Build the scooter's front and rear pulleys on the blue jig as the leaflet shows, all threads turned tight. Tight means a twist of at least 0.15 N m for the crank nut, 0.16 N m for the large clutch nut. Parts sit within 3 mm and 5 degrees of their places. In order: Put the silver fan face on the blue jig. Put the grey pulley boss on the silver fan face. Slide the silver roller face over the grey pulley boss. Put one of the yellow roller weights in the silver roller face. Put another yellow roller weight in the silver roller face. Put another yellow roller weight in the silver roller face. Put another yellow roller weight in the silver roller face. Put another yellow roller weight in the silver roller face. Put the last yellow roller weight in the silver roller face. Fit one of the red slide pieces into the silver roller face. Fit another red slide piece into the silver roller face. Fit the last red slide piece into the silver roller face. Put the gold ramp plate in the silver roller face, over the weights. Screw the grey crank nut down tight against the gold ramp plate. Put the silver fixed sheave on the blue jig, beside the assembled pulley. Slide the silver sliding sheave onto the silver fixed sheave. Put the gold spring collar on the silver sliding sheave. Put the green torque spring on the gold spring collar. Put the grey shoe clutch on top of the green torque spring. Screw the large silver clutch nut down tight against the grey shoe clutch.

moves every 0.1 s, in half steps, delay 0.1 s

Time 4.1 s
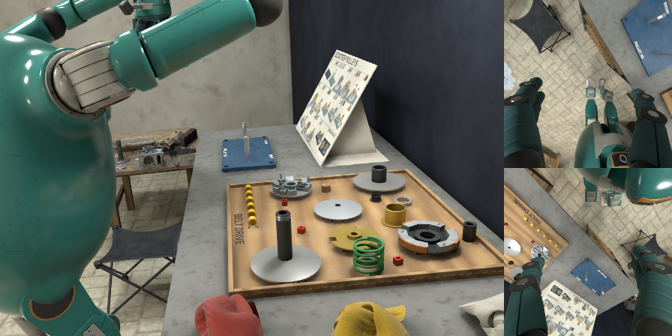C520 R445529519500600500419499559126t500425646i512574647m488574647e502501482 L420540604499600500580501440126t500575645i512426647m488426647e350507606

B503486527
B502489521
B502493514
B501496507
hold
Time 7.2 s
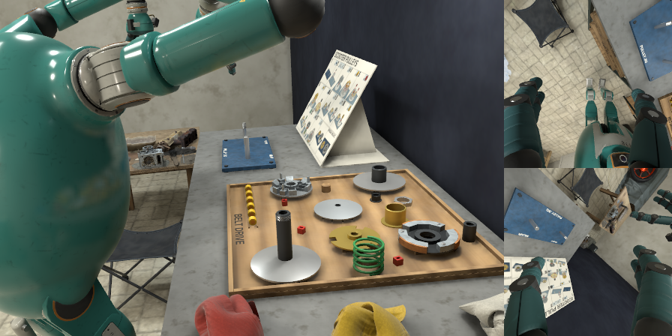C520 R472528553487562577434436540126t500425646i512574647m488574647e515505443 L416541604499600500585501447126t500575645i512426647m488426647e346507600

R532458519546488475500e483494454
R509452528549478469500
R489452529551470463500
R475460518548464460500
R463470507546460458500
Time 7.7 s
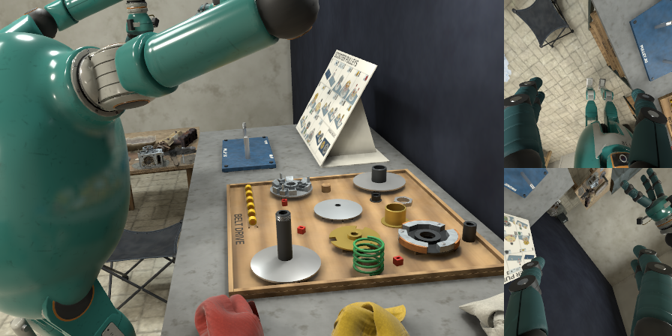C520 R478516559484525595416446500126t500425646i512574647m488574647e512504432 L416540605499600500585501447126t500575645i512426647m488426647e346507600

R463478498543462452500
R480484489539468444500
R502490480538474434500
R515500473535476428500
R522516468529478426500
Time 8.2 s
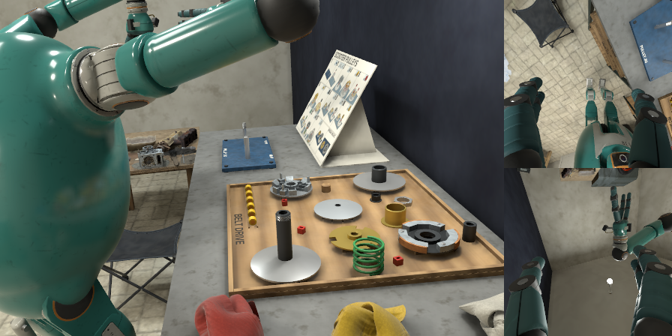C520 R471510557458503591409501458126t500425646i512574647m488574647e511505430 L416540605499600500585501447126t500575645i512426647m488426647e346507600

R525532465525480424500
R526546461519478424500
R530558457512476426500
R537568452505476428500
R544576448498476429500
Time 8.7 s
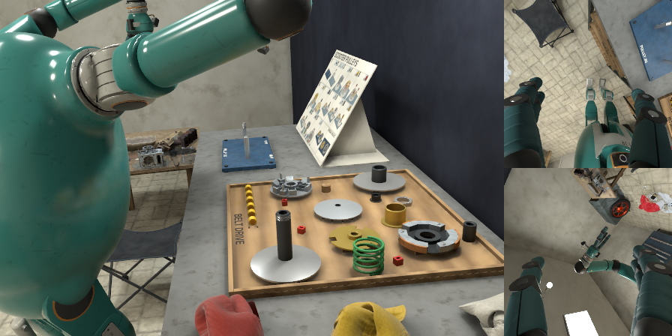C520 R478520547446519582446566449126t500425646i512574647m488574647e507503424 L416540604499600500585501447126t500575645i512426647m488426647e346507600

R549582442492476432500
R558582436488476437500
R566580430483476442500e488500481
R569576427477478445500
R573570423475478448500
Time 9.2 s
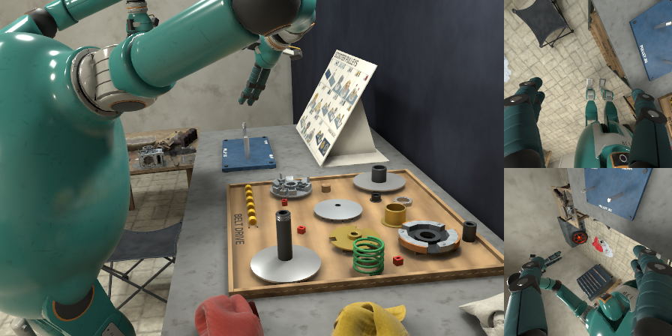C520 R493544529452557566507578438126t500425646i512574647m488574647e503502418 L416540604499600500585501447126t500575645i512426647m488426647e346507600

R576564417473480453500
R573554415472482457500
R570546415471484461500e490498485
R567536417471486467500e493502487
R563530419469488471500e493498490
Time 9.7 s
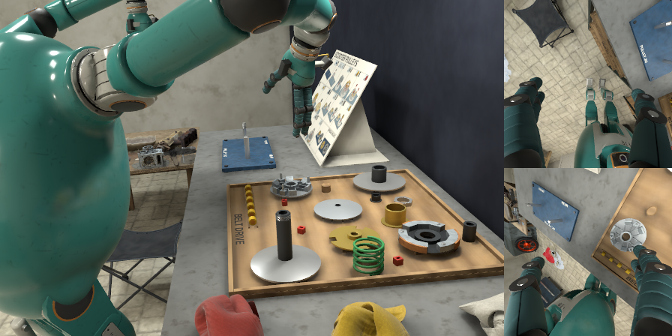C520 R514561505473587540548548427126t500425646i512574647m488574647e499500414 L416540604499600500585501447126t500575645i512426647m488426647e346507600

R557526422471490475500e491496492
R552514428474490478500e491496492
R543510434475492482500e493498493
R538506440478494485500
R531504450481496488500
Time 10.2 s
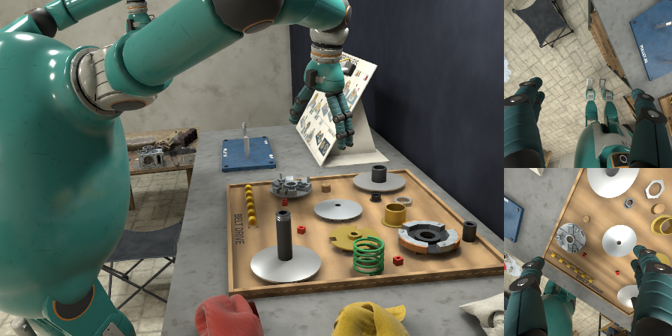C520 R530567484492599515563517424126t500425646i512574647m488574647e497499411 L416540604499600500585501447126t500575645i512426647m488426647e346507600

R524502460484498491500
R519500468487498493500
R512500478491498495500
R507500487494498497500
hold
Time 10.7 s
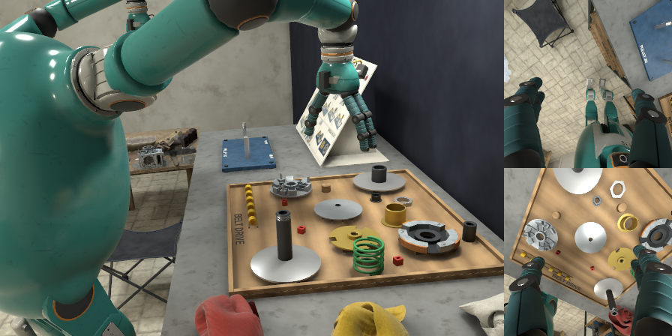C520 R536567473500600501566501425126t500425646i512574647m488574647e496498410 L416540604499600500585501447126t500575645i512426647m488426647e346507600

hold
hold
R500522500500504500500t500508500i500492500m500492500
R499546499500508500500t500508502i500497501m500497501
R499570499500512500500t500515504i500489503m500489503
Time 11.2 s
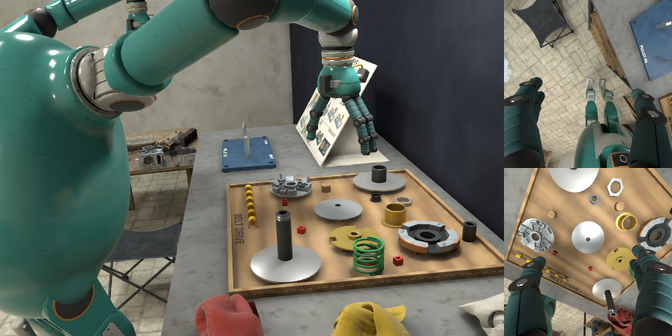C520 R537571472500600500565500424123t500429646i512570647m488570647e496498410 L416540604499600500585501447126t500575645i512426647m488426647e346507600

R497588497500514500500t500502499i500497499m500497499
R498592496500514500500i500498499m500498499
R498584496500514500500t500497497i500501498m500501498
R497566497500512500500t500501499i500499499m500499499
R499546499500508500500t500511503i500491502m500491502
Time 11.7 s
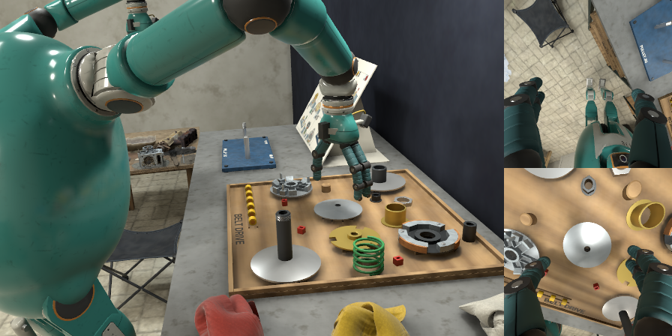C520 R536594471499600499554500416114t500434646i512565647m488565647e500500415 L416540604499600500585501447126t500575645i512426647m488426647e346507600

R501530499499504499500t500501500i500498500m500498500
R500520500t500509501i500494501m500494501
Rt500495499i500503499m500503499
Rt500505500i500496500m500496500
Rt500495499i500503499m500503499
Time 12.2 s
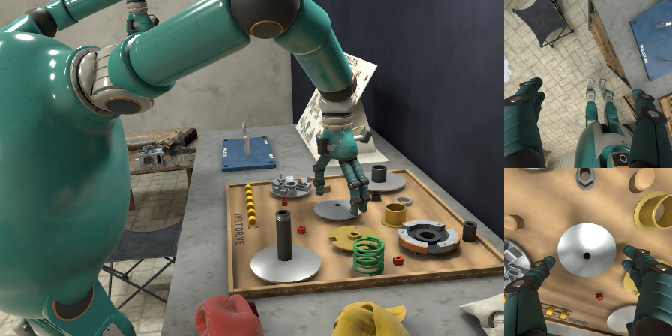C520 R536600471500600499552499415103t500440647i512560648m488560648e503502417 L416540604499600500585501447126t500575645i512426647m488426647e346507600

R500500500
Rt500495499
hold
hold
R500514503501500501500
R499528504
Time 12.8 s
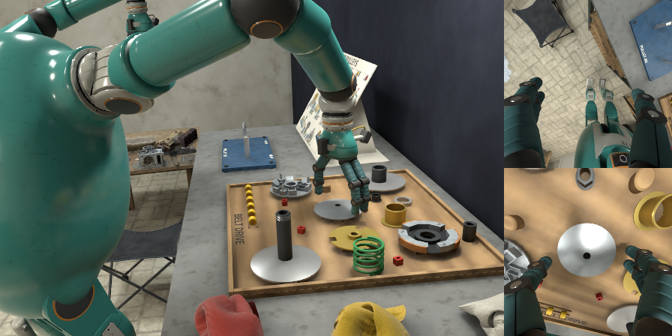C520 R536600471500600499552499415109t500436646i512562647m488562647e503502417 L416540604499600500585501447126t500575645i512426647m488426647e346507600

R500528503
R501520501501500499500
R500510500
hold
hold
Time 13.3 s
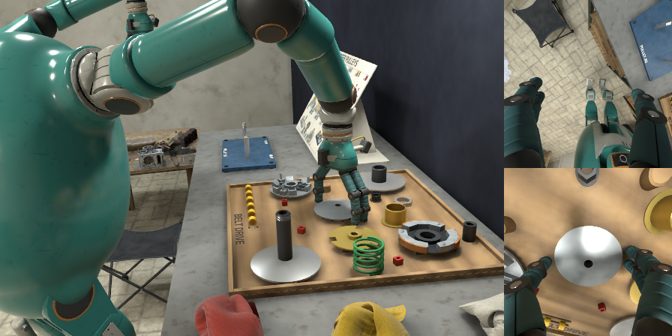C520 R536605472500600500552500415109t500436646i512562647m488563647e505504419 L416540604499600500585501447126t500575645i512426647m488426647e346507600

hold
Rt500506500i500495500m500495500
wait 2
Ri500495500m500495500
Ri500495500m500495500
Rt500502500i500495500m500495500
Rt500502500i500495500m500494500
Rt500503499i500494500m500494500
Rt500504501i500495501m500495501
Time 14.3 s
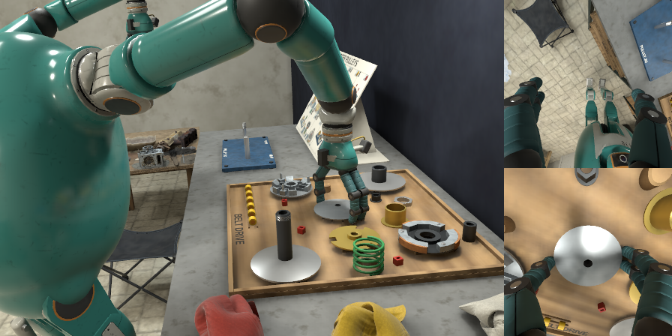C520 R536605471500600500552500415095t500442646i512555646m488555646e505504419 L416540604499600500585501447126t500575645i512426647m488426647e346507600

Rt500519501i500485501m500485501
Rt500533498i500475500m500475500
Rt500537496i500471499m500471499
Rt500538495i500469498m500469498
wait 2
Ri500469497
hold
R500490503
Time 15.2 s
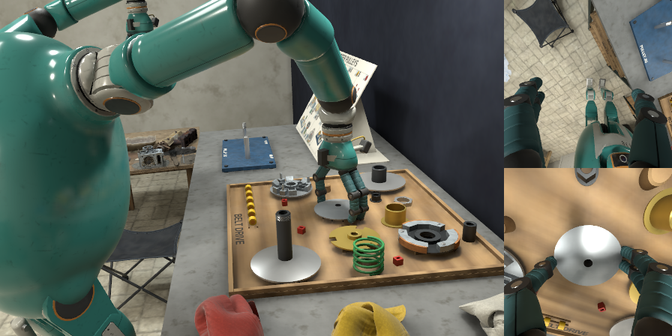C520 R536605471500600500552500415091t500445646i512553646m488553646e505504419 L416540604499600500585501447126t500575645i512426647m488426647e346507600

R497468506500502500500
R491446521500504500500
R483432547501508501500
R474442571501510501500
R466462589500510500500
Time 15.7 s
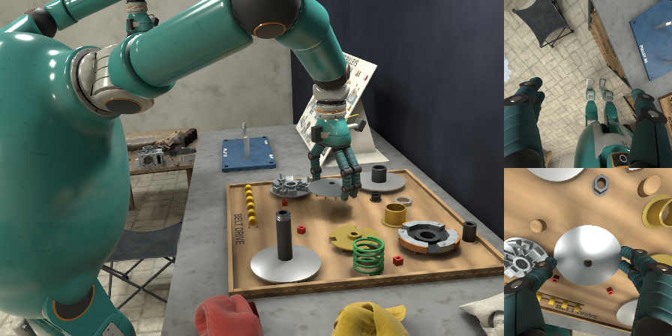C520 R533593479500600500548501412091t500445646i512553646m488553647e503502418 L416540604499600500585501447126t500575645i512426647m488426647e346507600

R463480597499510501500
R463492600499512501500
R465496599500512500500e539530570
R463496597500510500500
R463492600501510499500
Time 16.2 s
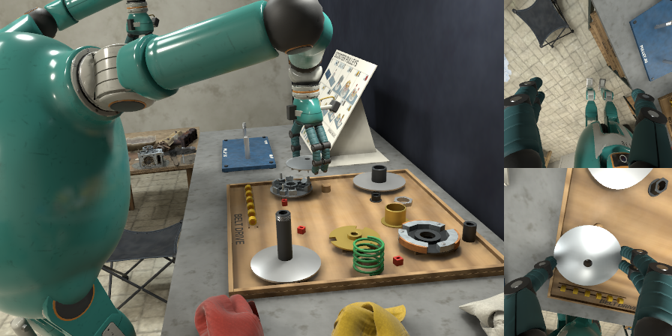C520 R523589506500600499539500408091t500445646i512553646m488553647e513509432 L416540604499600500585501447126t500575645i512426647m488426647e346507600

R462492599501512501500
R463488597501510501500
R465488599500510500500
R465488599501510499500
R463488597501510499500e497510596
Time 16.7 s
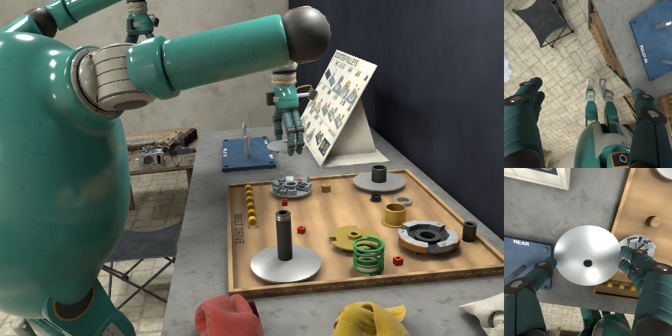C520 R513587533500600499530500404091t500445646i512553646m488553647e520517457 L416540604499600500585501447126t500575645i512426647m488426647e346507600

R463488597500512500500e490506601
R463488597500512500500
R463490597500510500500
R465486599501510499500
R463486597501510499500
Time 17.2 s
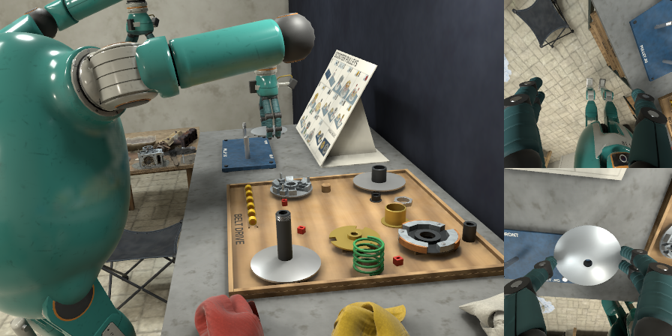C520 R503583560500600499519499402091t500445646i512553646m488553647e516520484 L416540605499600500585501447126t500575645i512426647m488426647e346507600

R463488597500510500500
R463488597501510501500
R463488597503510500500
R464490596501510499500
R466492594501510499500
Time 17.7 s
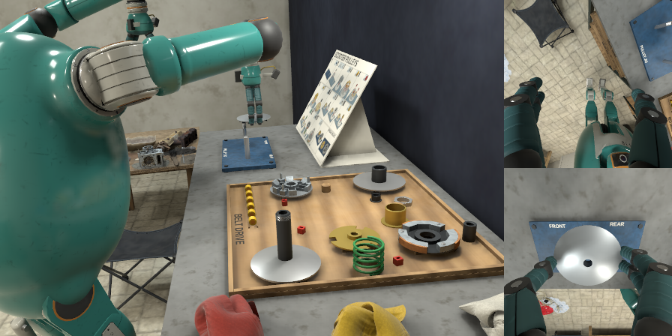C520 R493580588500600499510499400091t500445646i512553646m488553647e502521511 L416540605499600500585501447126t500575645i512426647m488426647e346507600

R471500580501510499500
R480512556501508499500
R491520533
R499520513
R501514501
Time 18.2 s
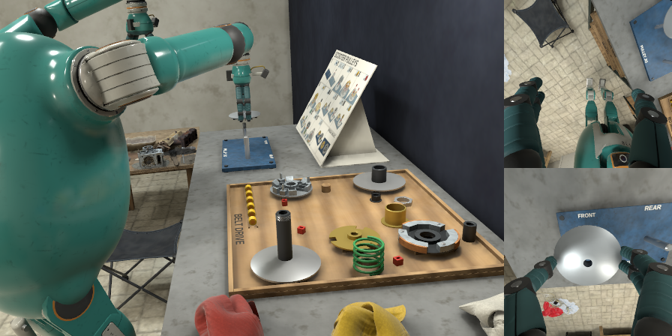C520 R487583604500600499503499400091t500445646i512553646m488553647e482524529 L416540605499600500585501447126t500575645i512426647m488426647e346507600

hold
hold
hold
R500500500
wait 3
R496500496499502501500
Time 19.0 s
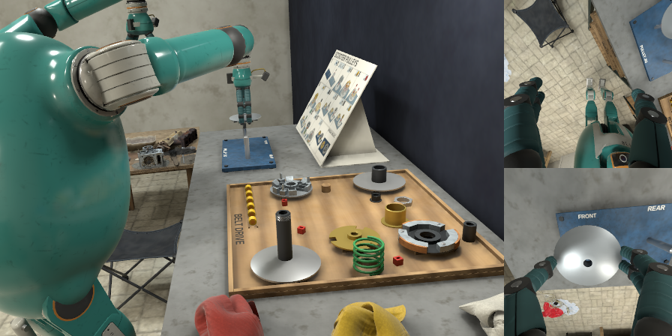C520 R487584604500600500503500400091t500445646i512553646m488553647e482525529 L416540605499600500585501447126t500575645i512426647m488426647e346507600

R491502492
hold
R499500499
hold
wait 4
R500506500501500501500
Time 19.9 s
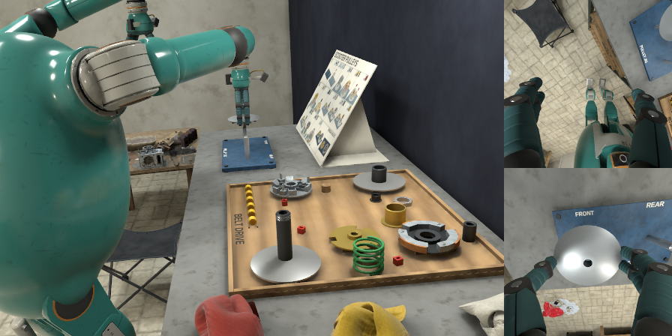C520 R486585603500600499502499400091t500445646i512553646m488553647e483525528 L416540604499600500585501447126t500575645i512426647m488426647e346507600

R499512499
R500514497
R501510499
R500508500
hold
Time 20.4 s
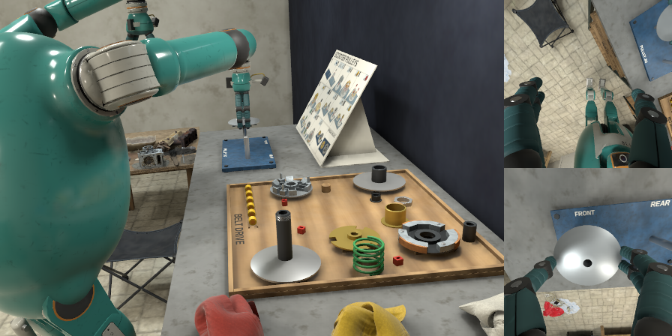C520 R486588603499600500502500400091t500445646i512553646m488553647e484527528 L416540605499600500585501447126t500575645i512426647m488426647e346507600

hold
hold
R499516499
R499534499
R500550500
R500554500
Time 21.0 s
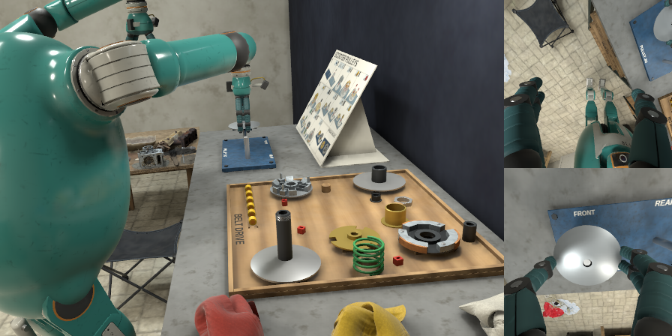C520 R486591603499600500502500400091t500444646i512552646m488552647e484529528 L416540605499600500585501447126t500575645i512426647m488426647e346507600

R499546499
R499534499
R500524500
R500516500
hold
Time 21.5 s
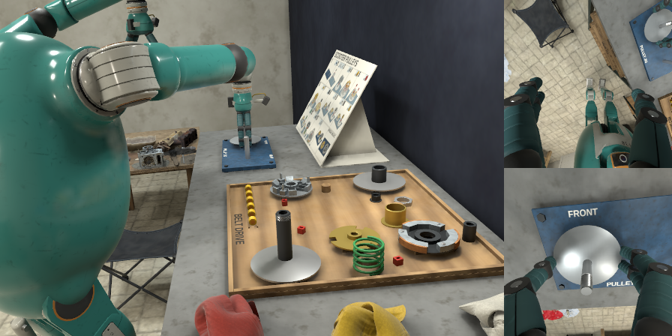C520 R486603603499600500502500400091t500444646i512552646m488552647e482535529 L416540605499600500585501447126t500575645i512426647m488426647e346507600

R499502499
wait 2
Rt500520500i500485500m500485500
Rt500501500i500500501m500500501
R500494500t500499500i500502500m500502500
R500484500t500498500i500503500m500503500
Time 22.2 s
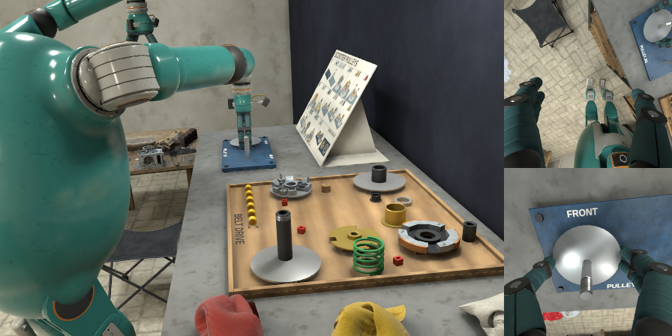C520 R486604603499600499502499400094t500442645i512553647m488553647e482536529 L416540605499600500585501447126t500575645i512426647m488426647e346507600

R500474500t500497500i500504500m500504500
R500472500t500493500i500507500m500507500
R500482500t500493500i500508500m500508500
Rt500496500
hold
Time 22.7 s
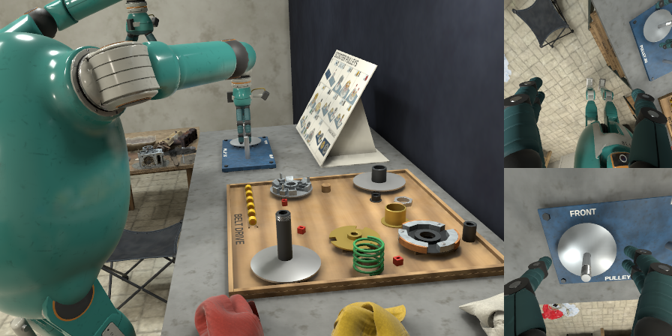C520 R486598603499600500502500400109t500435645i512561647m488561647e483533528 L416540604499600500585501447126t500575645i512426647m488426647e346507600

Rt500501500
R500496500t500509500i500496500m500497500
R501476499500498500500t500514500i500488500m500489500
R503452494t500512500i500488500
R509432484t500507500i500488500m500489500
R518424470500498500500t500504500i500488500m500489500
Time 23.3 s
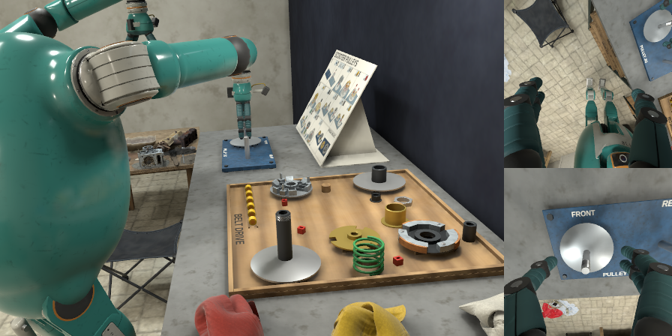C520 R486593602499600500503500400090t500447646i512554647m488555647e485530527 L416540605499600500585501447126t500575645i512426647m488426647e346507600

R531444447t500503500i500488500m500489500
R545472427500498500500t500505500i500488500m500489500
R553496415499498501500t500507500i500488500m500488500
R554504411499496501500t500509500i500488500m500488500
R555510409t500509500i500495500m500489500
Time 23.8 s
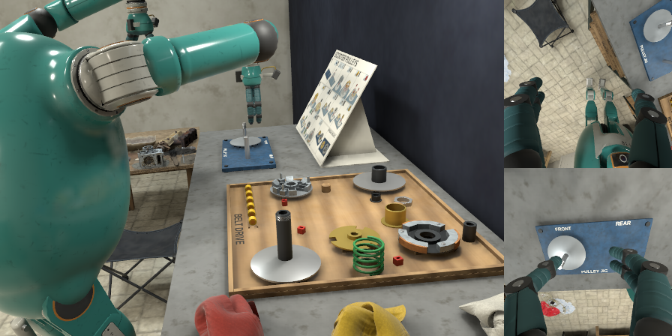C520 R496581586500600500505500400068t500453646i512537647m488539647e502522511 L416540604499600500585501447126t500575645i512426647m488426647e346507600

R554510411500498500500t500510500i500495500m500495500
R554512411500498500500t500512500i500497500m500496500
R555512409499496501500t500503499i500495499m500496499e536490413
R555512409t500513497i500487497m500487497
R554510411500498500500t500503500i500498500m500498500
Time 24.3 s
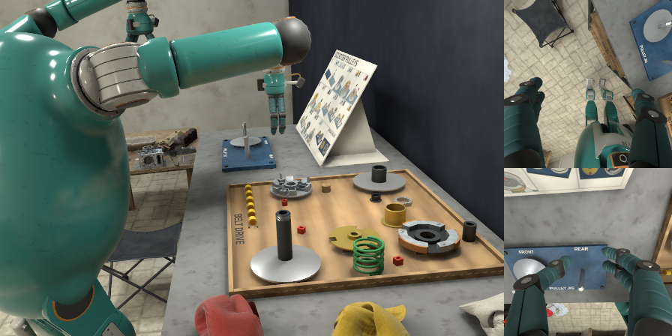C520 R511584561499600500508500400044t500467646i512529647m488529647e516521486 L416540604499600500585501447126t500575645i512426647m488426647e346507600

R554508411500498500500t500513498i500493499m500493499
R556506412t500498501i500506501m500505501
R557506411497498500500i500505501
R555506409499496499500
R554506411t500498501
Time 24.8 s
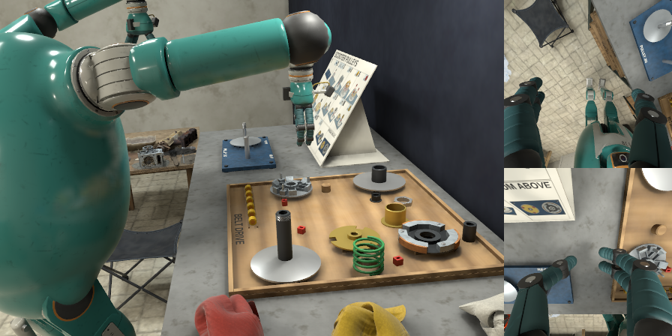C520 R526586536499600500510500400035t500473645i512525646m488525646e520518462 L416540604499600500585501447126t500575645i512426647m488426647e346507600

R554506411500498500500
R556506412m500501500
R557506411500498500500
R555506409500496500500
R555506409
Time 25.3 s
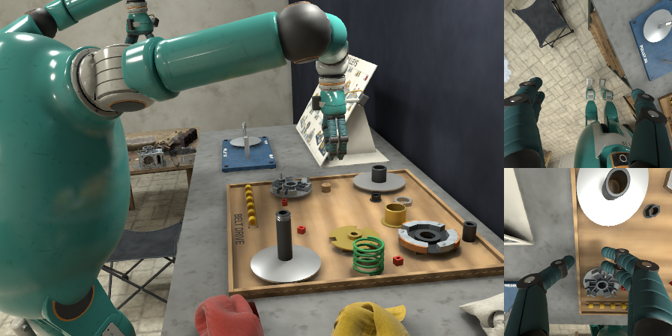C520 R542588511499600501512501401039t500471646i512528647m488527646e517514442 L416540604499600500585501447126t500575645i512426647m488426647e346507600

R554506411499498499500
R555506409499498499500
R555504409
R555502409500498500500
R555502409500496500500
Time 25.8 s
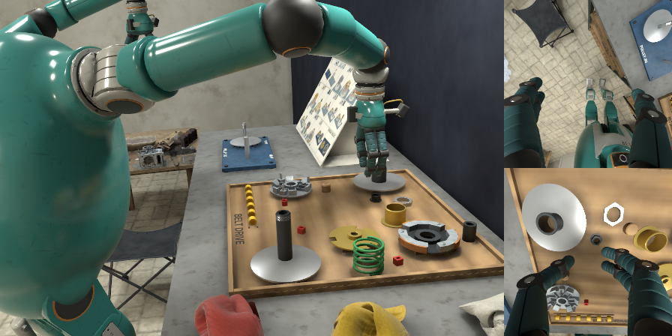C520 R557590486499600500514500401039t500471646i512528647m488528646e512510429 L416540604499600500585501447126t500575645i512426647m488426647e346507600

R555500409
R555500409499498499500
R555500409499496499500
R555502409
R554502411499498499500
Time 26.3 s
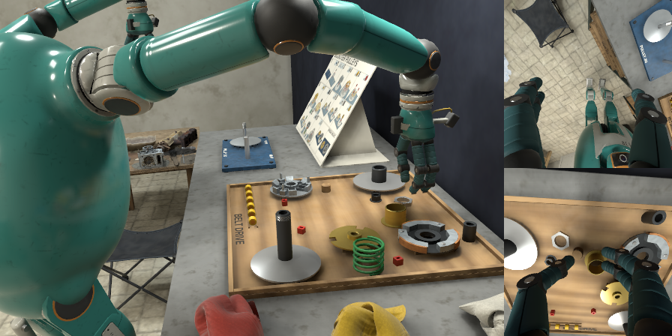C520 R572590460499600500517501401039t500471646i512528647m488528646e510509426 L416540604499600500585501447126t500575645i512426647m488426647e346507600

R553502412499496499500
R550506418
R538516440
R524524460499498499500
R515526476e512522519
